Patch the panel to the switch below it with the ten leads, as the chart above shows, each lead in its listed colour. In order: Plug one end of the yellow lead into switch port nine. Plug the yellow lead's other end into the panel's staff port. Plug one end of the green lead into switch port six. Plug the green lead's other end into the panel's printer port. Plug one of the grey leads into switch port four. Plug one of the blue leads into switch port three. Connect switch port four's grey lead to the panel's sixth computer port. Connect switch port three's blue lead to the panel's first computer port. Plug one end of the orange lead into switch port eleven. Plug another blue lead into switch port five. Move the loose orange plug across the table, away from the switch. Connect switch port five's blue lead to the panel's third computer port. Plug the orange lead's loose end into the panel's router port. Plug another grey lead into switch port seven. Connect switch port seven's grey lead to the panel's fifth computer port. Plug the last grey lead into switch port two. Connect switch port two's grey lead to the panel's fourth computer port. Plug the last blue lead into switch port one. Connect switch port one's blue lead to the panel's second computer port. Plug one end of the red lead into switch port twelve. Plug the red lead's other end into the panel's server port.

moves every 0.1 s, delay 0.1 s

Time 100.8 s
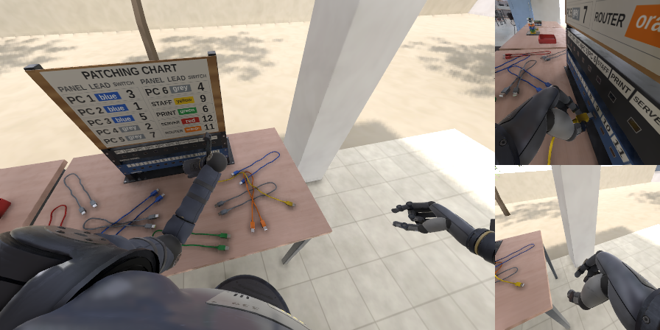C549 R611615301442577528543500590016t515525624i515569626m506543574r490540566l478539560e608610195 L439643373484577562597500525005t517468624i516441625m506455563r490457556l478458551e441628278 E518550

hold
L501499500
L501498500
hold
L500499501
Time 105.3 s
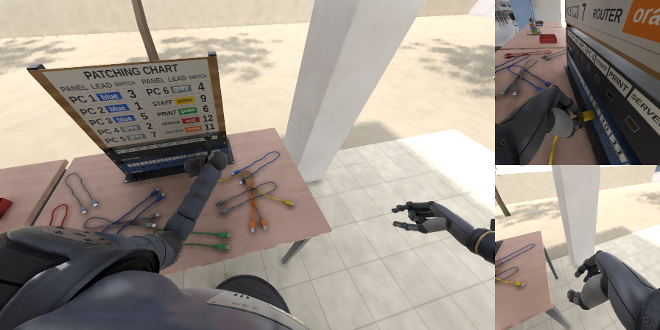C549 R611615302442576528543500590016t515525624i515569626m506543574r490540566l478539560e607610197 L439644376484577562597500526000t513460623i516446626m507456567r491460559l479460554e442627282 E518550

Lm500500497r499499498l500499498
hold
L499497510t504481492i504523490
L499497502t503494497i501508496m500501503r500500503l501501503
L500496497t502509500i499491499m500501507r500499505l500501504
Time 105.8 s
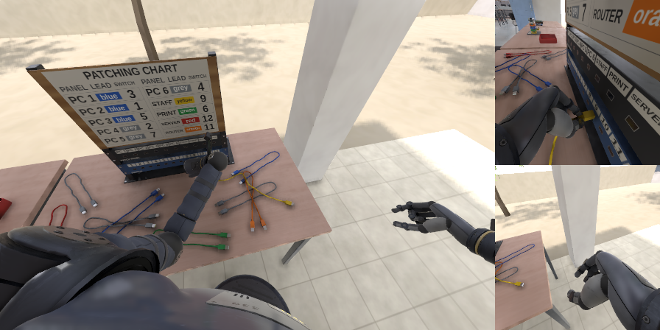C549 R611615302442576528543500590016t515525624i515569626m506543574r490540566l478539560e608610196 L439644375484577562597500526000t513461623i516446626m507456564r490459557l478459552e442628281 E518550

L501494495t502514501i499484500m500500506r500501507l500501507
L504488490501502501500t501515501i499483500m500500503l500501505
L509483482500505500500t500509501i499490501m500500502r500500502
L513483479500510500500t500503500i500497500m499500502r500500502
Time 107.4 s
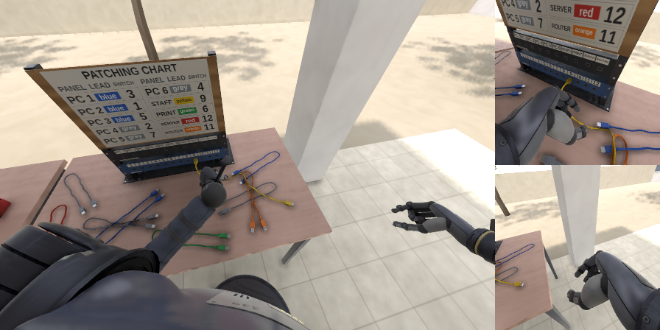C549 R611615301442577528543500590016t515525624i515569626m506543574r490540566l478539560e608610195 L474635353536574556584501445018t515476624i515430625m506457574r490460566l478461559e423628260 E518550

L526503492500519499500e486495503
L527504492500519499500e487494505
L527504493500519499500e488494507
L527504493500519500500e489494509
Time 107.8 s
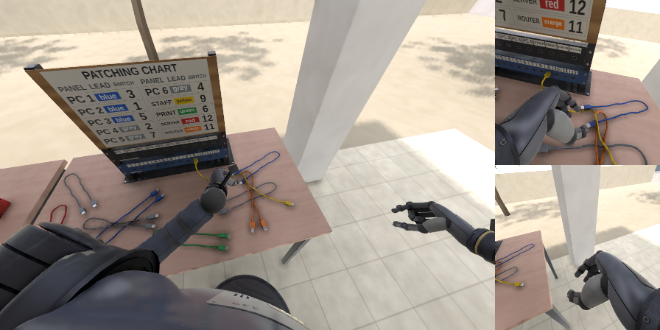C549 R611615301442577528543500590016t515525624i515569626m506543574r490540566l478539560e608610195 L487637349552574544565500424018t515476624i515430625m506457574r490460566l478461559e418626261 E518550

L527504493501519500500e490494511
L527504493501519499500e491494513
L528504493500519499500e492494516
L528504493500519499500
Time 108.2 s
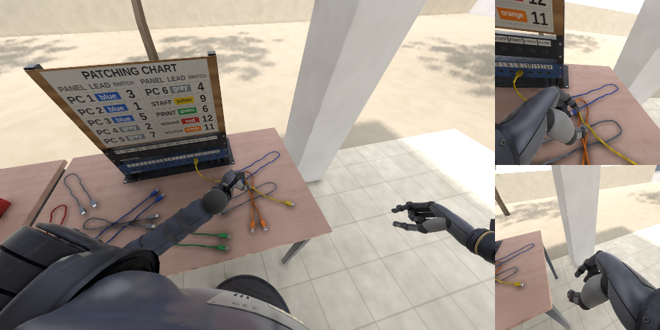C549 R611615301442577528543500590016t515525624i515569626m506543574r490540566l478539560e608610195 L499639346562573528541500409018t515476624i515430625m506457574r490460566l478461559e414623265 E518550

L528504494500519499500
L528505494500519499500
L528505493500519500500
L528505493500519500500
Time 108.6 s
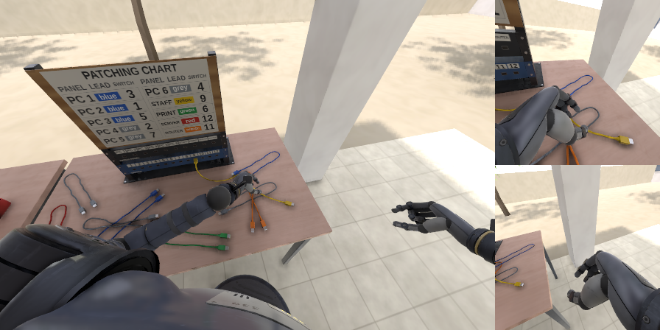C549 R611615301442577528543500590016t515525624i515569626m506543574r490540566l478539560e608610195 L512641342568573509513500401018t515476624i515430625m506457574r490460566l478461559e412621273 E518550

L528506494500519499500
L528507494500519499500
L528508494499519500500e506488531
L530510493499516500500e513492526
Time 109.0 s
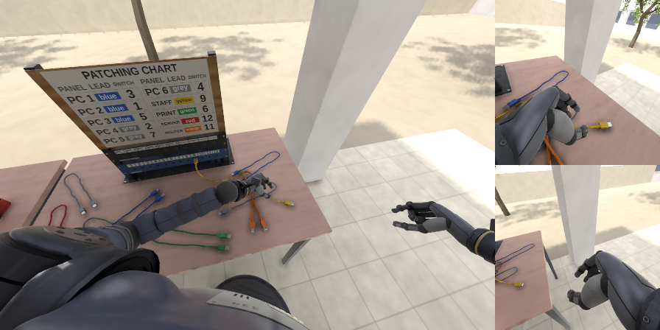C549 R611615301442577528543500590016t515525624i515569626m506543574r490540566l478539560e608610195 L525644338568572489484500401018t515476624i515430625m506457574r490460566l478461559e414618284 E518550

L532515492500510499500e522503513
L529517491
L519515493500501500500
L510511496
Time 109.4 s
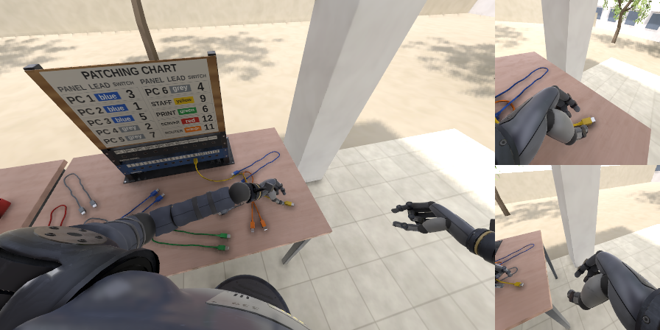C549 R611615301442577528543500590016t515525624i515569626m506543574r490540566l478539560e607610195 L537650335567572480471500404018t515476624i515430625m506457574r490460566l478461559e422618290 E518550

hold
hold
hold
hold
L506510502
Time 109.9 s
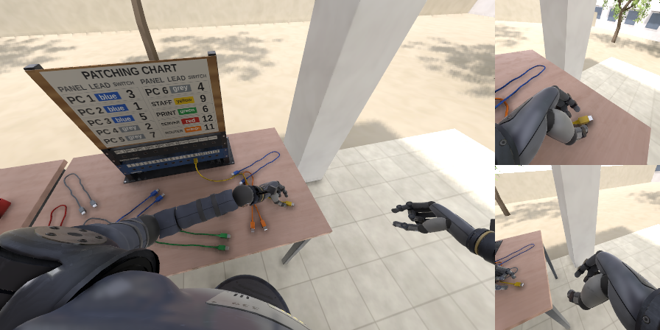C549 R611615301442577528543500590016t515525624i515569626m506543574r490540566l478539560e608610195 L539652334567572480471500404018t515476624i515430625m506457574r490460566l478461559e425620290 E518550

L511519503500499500500
L510520502500498500500
L505516500
L501509499
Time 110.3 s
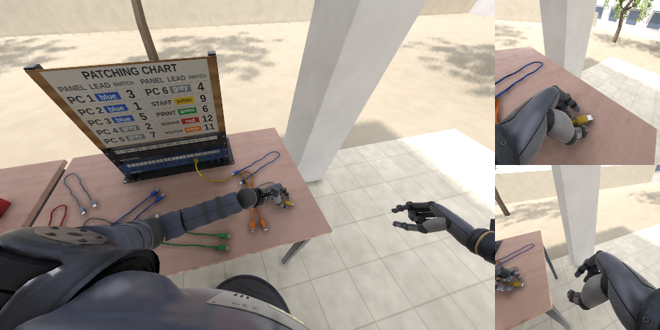C549 R611615301442577528543500590016t515525624i515569626m506543574r490540566l478539560e607610195 L542658335567572481473500404018t515476624i515430625m506457574r490460566l478461559e429622288 E518550

hold
L499503499500499501500t499497500i500503500
Lt499492498i500508498m500500498r500500498l501500499
Lt500487497i501513497m500500497r500500497l501500497
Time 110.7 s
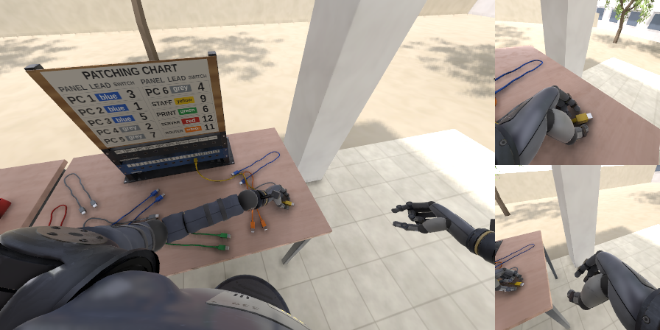C549 R611615301442577528543500590016t515525624i515569626m506543574r490540566l478539560e608610195 L543660335567572482473500404017t517476624i516430625m506457574r490460566l478461559e430623287 E518550

Lt499487497i501513497m500500497
Lt500485496i502515496m500500497r500500497l501500497
L499500500t500486495i502514495m500500497r500500497
Lt500485495i502515495m500500497l500500498
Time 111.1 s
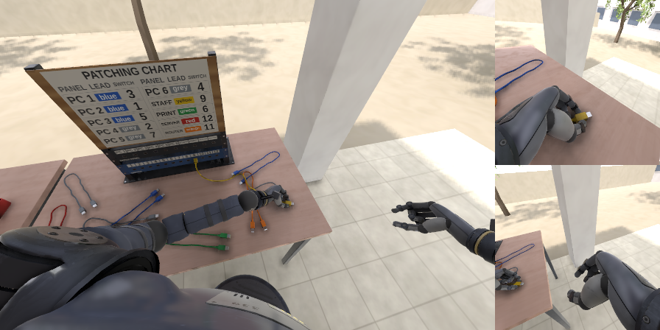C549 R611615301442577528543500590016t515525624i515569626m506543574r490540566l478539560e608610195 L542660335567572482474500404003t517466623i516440624m506457570r490460563l479461556e430623287 E518550

Lt500488496i502512496m500500497r500500497l500500498
Lt499494499i500506499m500500497l500500498
Lt499495499m500500497r500499497l500499498
Lt499494499
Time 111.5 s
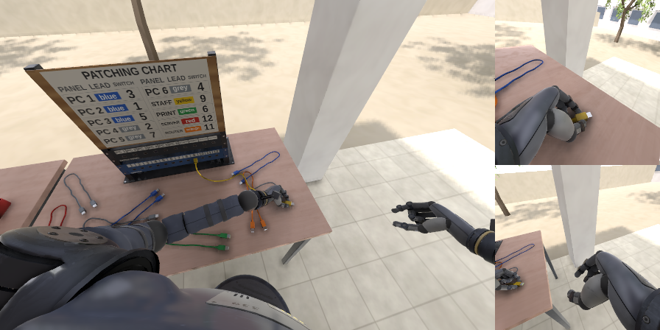C549 R611615301442577528543500590016t515525624i515569626m506543574r490540566l478539560e608610195 L542660335567572482474500403003t517466623i516440624m506457566r490460559l479461554e430623287 E518550

L500501500t500490497i502509497m500499498r500499498l500499499
L499499500t500487496i502513496r500499498l500499499
L496490501500499500500t500485495i502515495m500499499
L492480502500497500500t500487496i501513496m500499499r499499499l500499499
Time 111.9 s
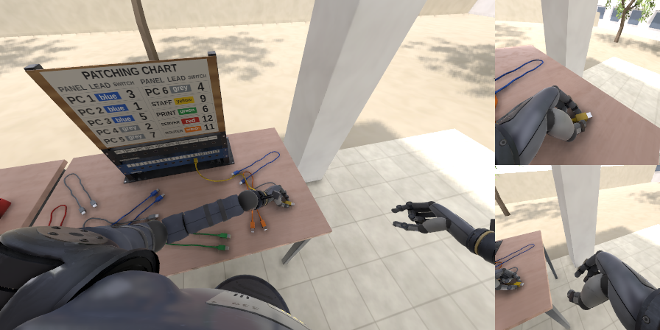C549 R611615301442577528543500590016t515525624i515569626m506543574r490540566l478539560e608610195 L542660335567572482474500404004t516466623i516440624m506456564r490459557l478459552e430623287 E518550

L485476502500491500500t500493498i501507498r499499499l500499499e491501491
L478476503500485500500r499498499
L474479504500482500500t500492498i501508497
L472483504500481501500t501489497i502511496
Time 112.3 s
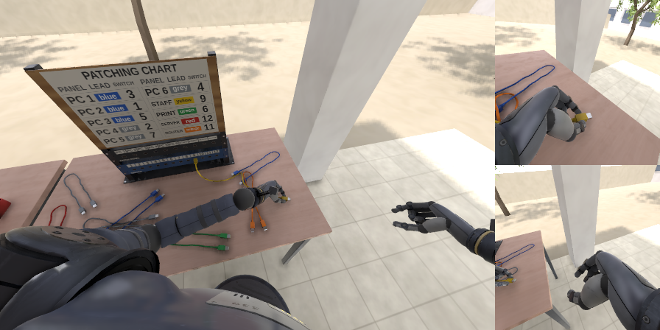C549 R611615301442577528543500590016t515525624i515569626m506543574r490540566l478539560e608610195 L536651336569572491487500401004t516466623i516440625m506455563r490457556l478458551e426623282 E518550

L471485505500481501500t501487496i502513496
L471486506500481501500t501485495i502514495
L471488506500481501500t502483494i503516494
L470489505500481501500t502481494i504519493e500504481
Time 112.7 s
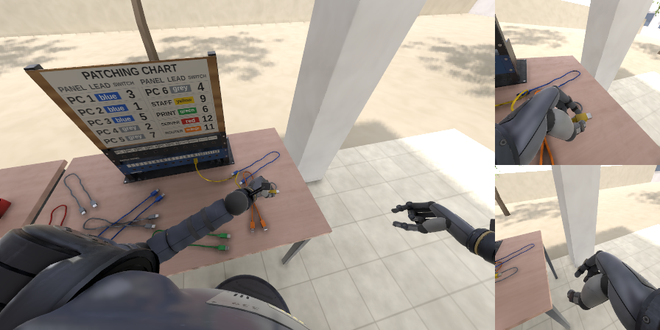C549 R611615301442577528543500590016t515525624i515569626m506543574r490540566l478539560e607610195 L523644339568573510515500401004t515466623i516440625m506455563r489457555l478458551e425627271 E518550

L470489505500482500500
L470489506500482500500t502481493
L471491506500481501500t502480493
L471491506500481501500
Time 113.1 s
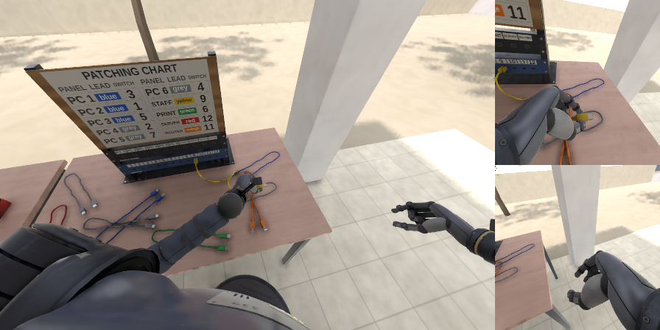C549 R611615301442577528543500590016t515525624i515569626m506543574r490540566l478539560e608610195 L509639342562573528542500409003t515465624i519441625m506455563r489457555l478458551e426628263 E518550

L471491506500481501500e508503491
L470491506499481501500i500520492
L470491506499482501500
L471491507500482501500
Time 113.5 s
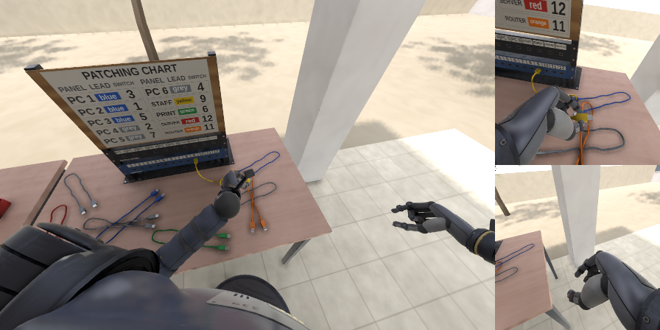C549 R611615301442577528543500590016t515525624i515569626m506543574r490540566l478539560e607610195 L496635345551574544566500425002t513465623i520440625m506455563r489457555l478458551e429630258 E518550

L471491507500481501500
L471491507499481500500e510502504
L471491507499481500500t504483494i500518493e501500515
L471491508500482501500t503485495i499516494e499499517
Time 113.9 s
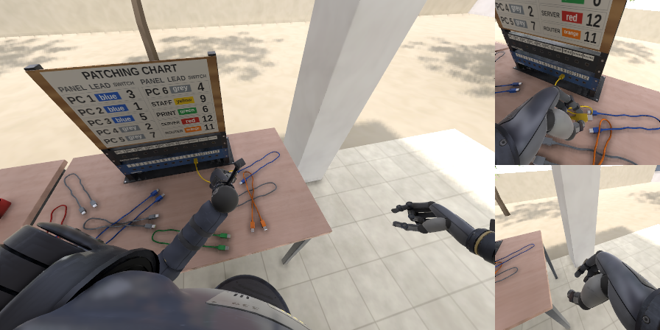C549 R611615301442577528543500590016t515525624i515569626m506543574r490540566l478539560e607610195 L482631349536575556584499446002t513465624i519440625m506455563r489457555l478458551e434631257 E518550

L471491508500482501500t503491498i498510497e506500513
L471491508499481501500t503492498i499509497e511500511
L472491508499481500500e512500512
L471492508499481500500t501491498i501510497
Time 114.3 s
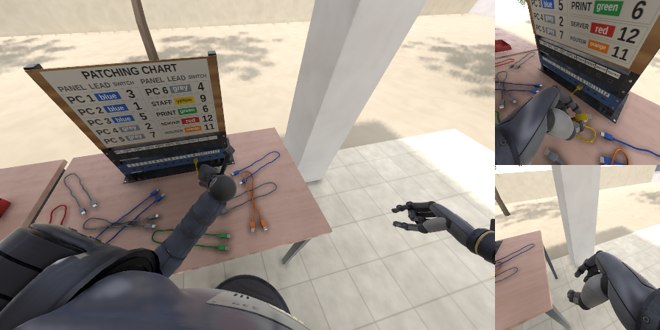C549 R611615301442577528543500590016t515525624i515569626m506543574r490540566l478539560e608610195 L469627352519575563596500471004t514466624i516440626m506455563r489457555l478458551e436631263 E518550

L471492509499482500500t500491497
L471492510499482501500e517499513
L471493511499481501500e516498516
L471493512500482500500t500490497i502511496e510497519
